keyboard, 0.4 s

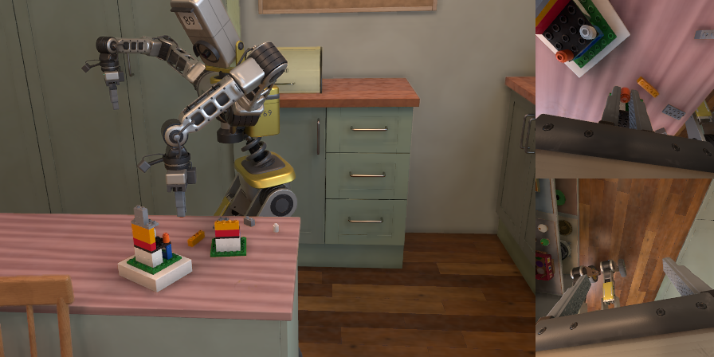R -579 471 2050, 0 100 0, -32 0 95, 110. L -241 597 1343, 0 100 0, -4 0 100, 14. Base. Camera 725, -1 36 93, 100 3 0

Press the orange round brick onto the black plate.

L> x14 B -7 0 1.4
